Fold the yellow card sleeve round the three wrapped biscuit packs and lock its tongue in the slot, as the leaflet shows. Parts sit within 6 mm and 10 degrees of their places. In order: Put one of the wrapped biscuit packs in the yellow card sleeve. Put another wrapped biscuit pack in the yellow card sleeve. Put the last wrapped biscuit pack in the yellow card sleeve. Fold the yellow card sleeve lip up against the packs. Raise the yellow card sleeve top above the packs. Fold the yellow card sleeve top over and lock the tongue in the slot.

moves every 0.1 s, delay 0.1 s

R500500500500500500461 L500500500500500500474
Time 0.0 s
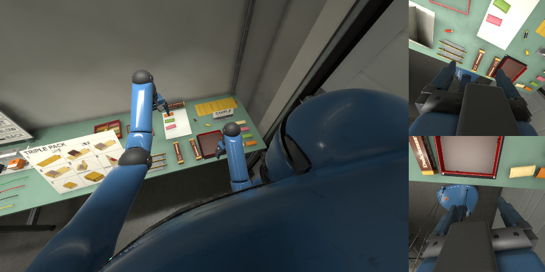C557 R525683340500600500587500549094e537649264 L435642372500600500587500549094e438607295

R490503507501501500500 L501511494500501500500
R476508517502502500500 L503530486500503500500
R466510521502503501500 L504542481500504500500
R464508519501503501500 L504544480500505500500
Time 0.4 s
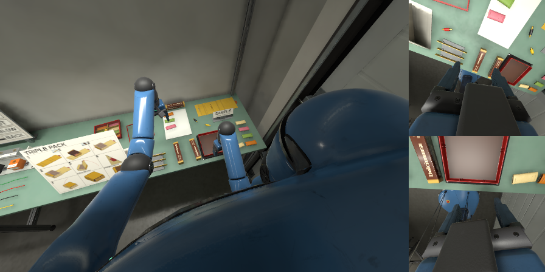C557 R520685344500600502588499548078e536649268 L435648369500600500588500548075e438611292

R464506515500503500500 L503544480500505500500
R465504512500503500500 L504544479500504500500
R466503512500503501500 L504544479500504500500
R466503513500503501500 L504543480500505500500
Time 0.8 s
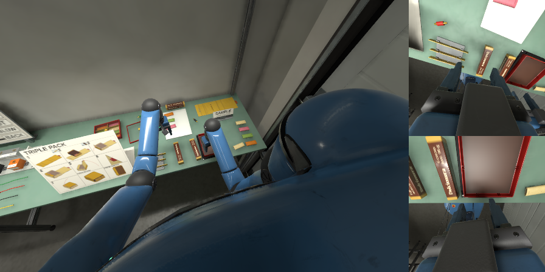C557 R502689351500600502590499543055e533649277 L437671359500600500591500541068e440624281

R465503512499504500500 L504543480500505500500
R465503511499504500500 L504544479500504500500
R466503511499503500500 L503532485500503500500
R466503512499503501500 L502513493
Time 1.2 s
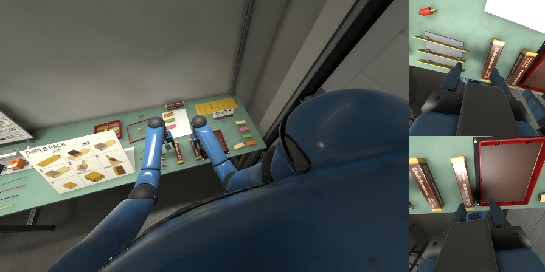C557 R489690356501600501592499539055e527648287 L439688351500600500594500535068e440632272

R475502510
R489501504 L500500500
hold
hold
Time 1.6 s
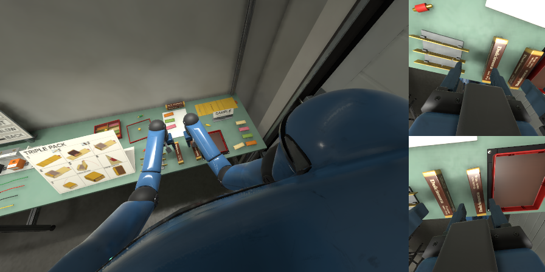C557 R479691360500600500593500536055e522645293 L439691349500600500594500534068e441633270

hold
hold
R502517500
R503533499
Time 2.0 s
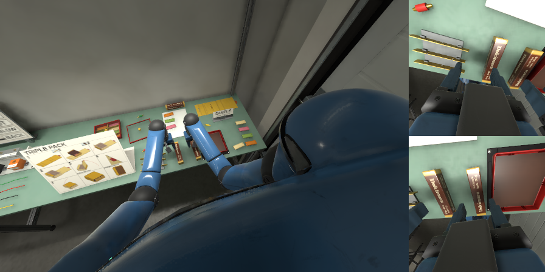C557 R478692360499600500593500536055e521646293 L439691350500600500594500534068e441633270

R503535499500501499500
R502528499500501500494
R501519499
R500512500
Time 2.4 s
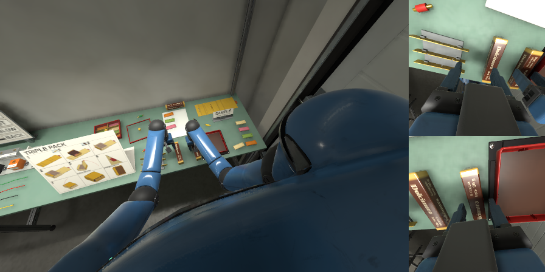C557 R480706359500600499594500535055e522646292 L439691350500600500594500534068e441633270

R500506500
hold
R500499500
R500499500501500500474
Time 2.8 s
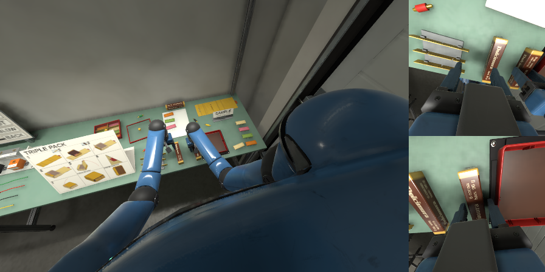C557 R480708359500600500594500535049e523646292 L439691350500600500594500534068e441633270

hold
hold
hold
R500498500
R500490500
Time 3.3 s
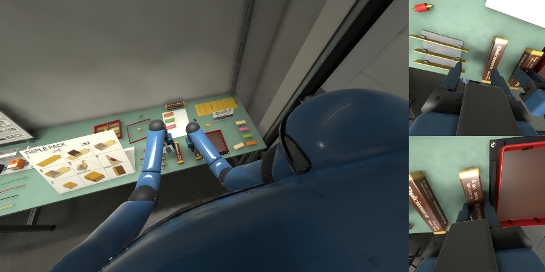C557 R480708359500600500594500535034e523646292 L439691350500600500594500534068e441633270

R500479500
R500467499
R500460499
R500472500
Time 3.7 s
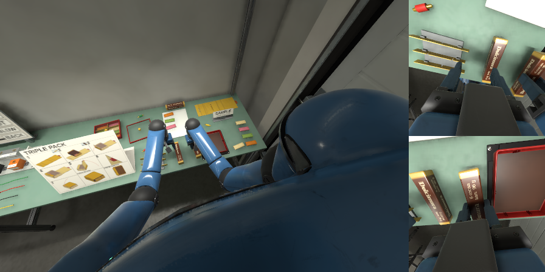C557 R480697359500600501594500535034e523646291 L439691350500600500594500534068e441633270

hold
hold
hold
R494486513501496500500
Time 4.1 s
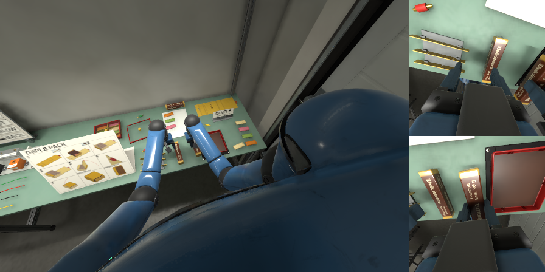C557 R480693359500600500594500535034e522646292 L439691350500600500594500534068e441633270

R488472526503493501500 L503501500
R486467530503493501500 L517511504501501500500
R487468530503493501500 L531522508501502500500
R488467531503493501500 L530528507
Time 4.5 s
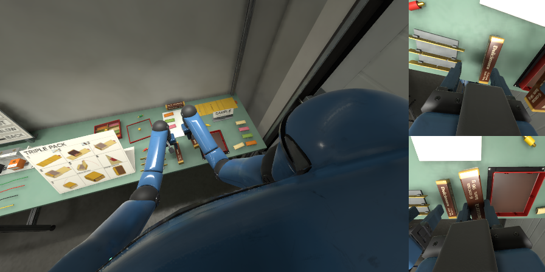C557 R475682370499600504590500544034e518643300 L444695351500600500594500533068e442633270

R488468531504493502500 L521529505500501500481
R487468530504492502500 L511525502
R486467529504492501500 L503519500500500500460
R486467529504493501500 L500510499501500500460
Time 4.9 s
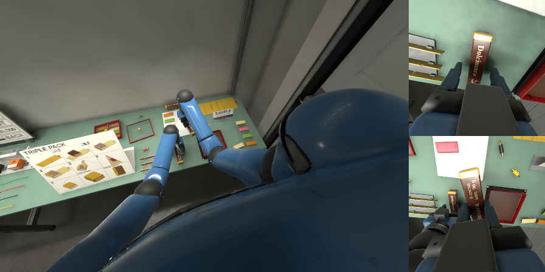C557 R469668383495600509584499554034e511636312 L452706352500600500595500532063e446630274

R487470527503494501500 L499501499501500499467
R493481517502496501500 L500490500
R498493505 L500480500
L500467500
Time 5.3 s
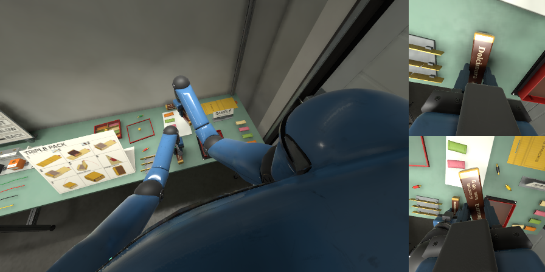C557 R465658393494599512580498560034e507629321 L452707352500600500595500532034e446630274

L497457502500499500500
L490455506500497500500
R500499500 L484458510499494500500
L479461514499492500500
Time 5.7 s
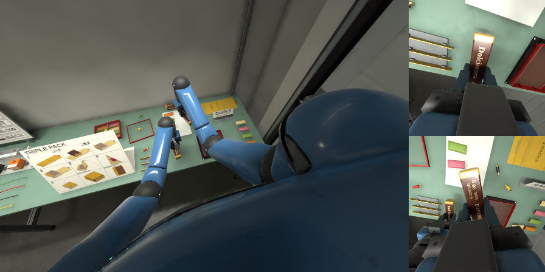C557 R465658393493599512580498560034e506629321 L449688355500600501594499535034e445631274

L476463517500492500500
L475464517500491500500
L476463516500491501500
L476463516500491501500
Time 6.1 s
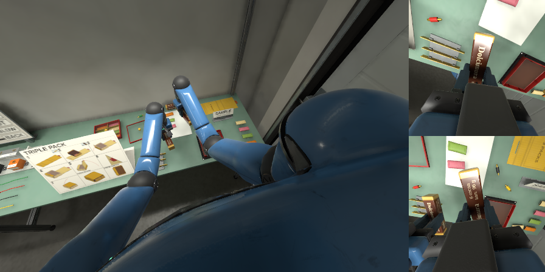C557 R465658393493599512580498560034e507629321 L439672361500600500588499547034e441624281

L476463516500491500500
L475464516500491500500
L477466515500492500500
L486479509
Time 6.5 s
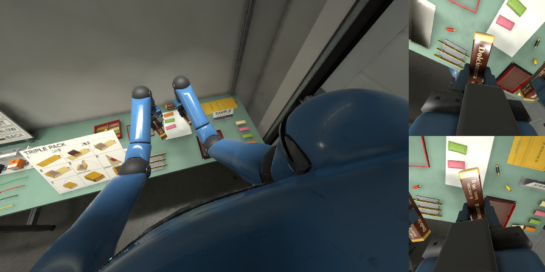C557 R465658393493599512580498560034e506629321 L428656369500600500581500558034e436615290

L495493503
hold
hold
hold
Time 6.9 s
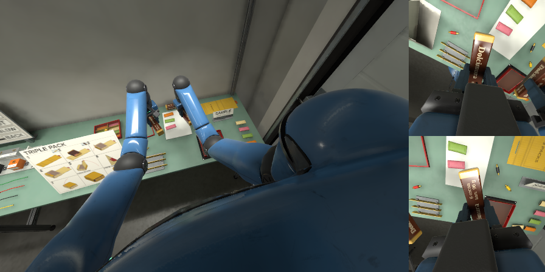C557 R465658393493599512580498560034e507629321 L425653370500600500580500560034e434610292

hold
B501499499
B503497497
L501499500500499500500 B507494494
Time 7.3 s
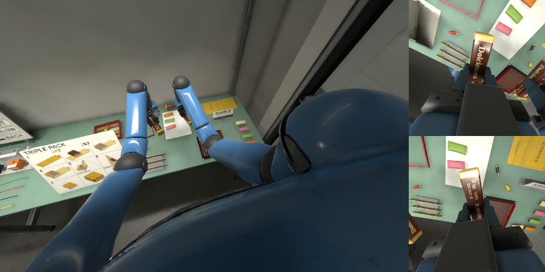C557 R465657393494599512580498560034e506629321 L426652371500600500580500560034e434611292

B511490490
B515486486
B518483483
B520481481
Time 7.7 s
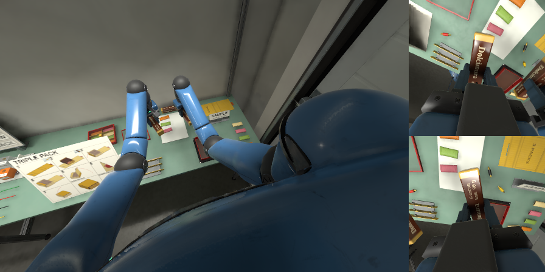C557 R465657393494599512580498560034e506629321 L426652371500600500579500561034e433611291

B522478478
B525476476
B527474474
B529472472
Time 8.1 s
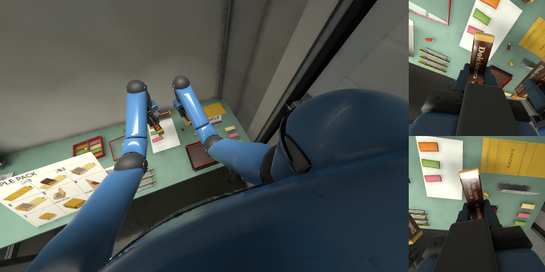C557 R465657393493599512580498560034e505629320 L426652371500600500579500561034e433611290

B530471471
B530471471
B530471471
B530471471
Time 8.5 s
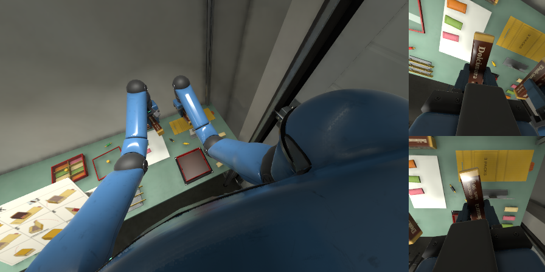C557 R465658392493599512580498560034e505629319 L426653370500600500579500561034e433610289

B529472472
B527473473
B526475475
B524477476
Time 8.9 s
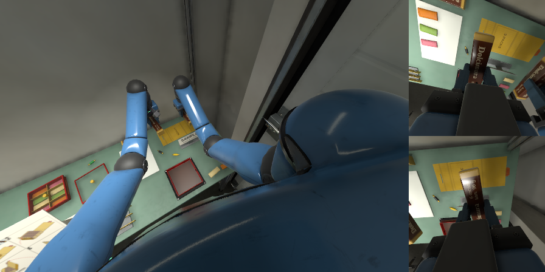C557 R465658393493599512580498560034e506629321 L426653370500600500579500561034e434610292

B522479479
B519482482
B516485485
B513488487
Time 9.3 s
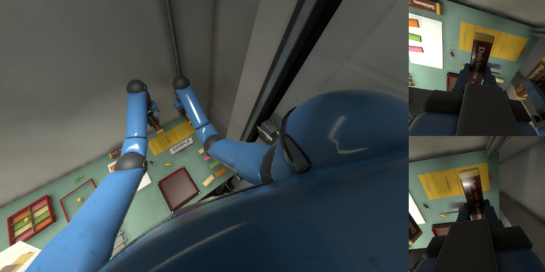C557 R465658392493599512580498560034e505629319 L425653370500600500579500561034e433610290

B510491491
B506495495
hold
hold
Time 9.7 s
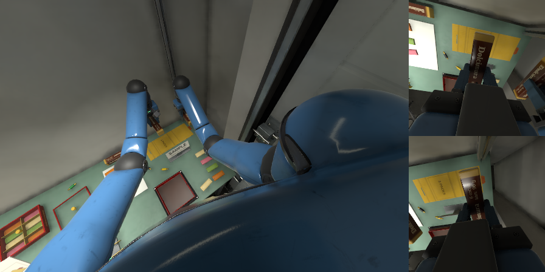C557 R465658392493599512580498560034e506629320 L425653370500600500579500561034e433610292

hold
R500501498 L500501498
R501508500e500508500 L501508500e500508500
R501516501e500516501 L501516501e500516501
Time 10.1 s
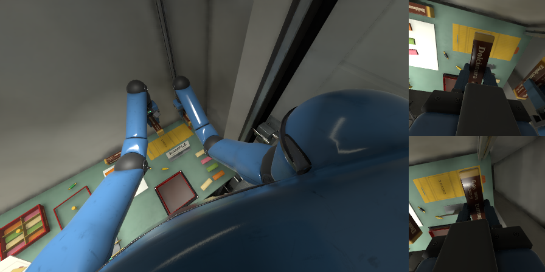C557 R465658393493599512580498560034e507629322 L426653371500600500579500561034e434610293

R500522501e500521500 L500522501e500521500
R500524501e500521499 L500524501e500521500
R500523499e501521499 L500523499e500521500
R500519498e500520500 L500519498e500520500
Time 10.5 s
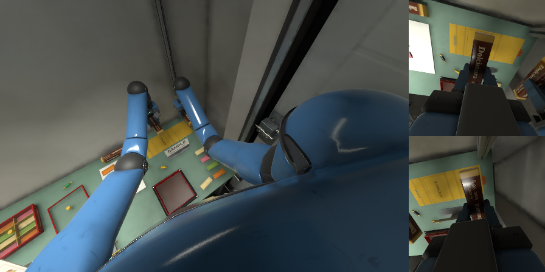C557 R465659393493599512580498560034e507628321 L426654370500600500579500561034e434610292

R500517499e500519500 L500517499e500520500
R500518499e500520501 L500518499e500520500
R501519500e500520500 L500519500e500520500
R500519500e500520500 L500519500e500520500
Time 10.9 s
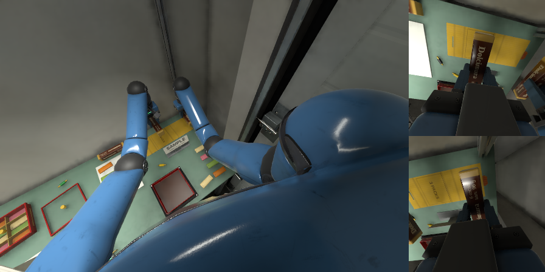C557 R465659393493599512580498560034e507629321 L426654370500600500579500561034e434611292

R500516500e499519501 L500516500e500519501
R500508499e499514502 L500509499e500514501
hold
hold
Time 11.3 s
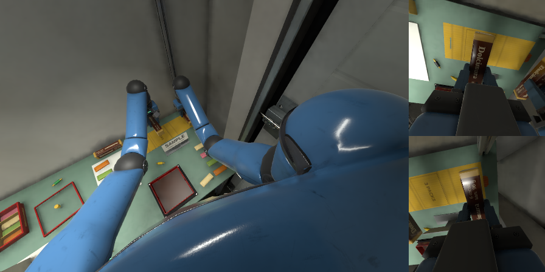C557 R465657392493599512580498560034e507629321 L426653370500600500579500561034e434610292

hold
hold
hold
R500500500 L499519504
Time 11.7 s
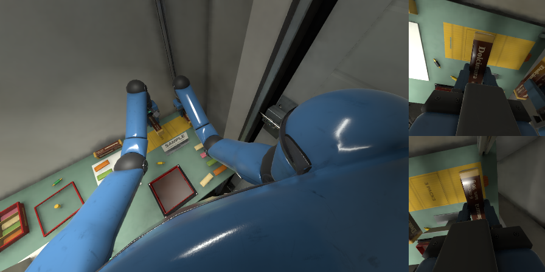C557 R465658393493599512580498560034e506629321 L425653370500600500579500561034e434611292

L497538507
L497545506
L498543505
L499538502501501500500
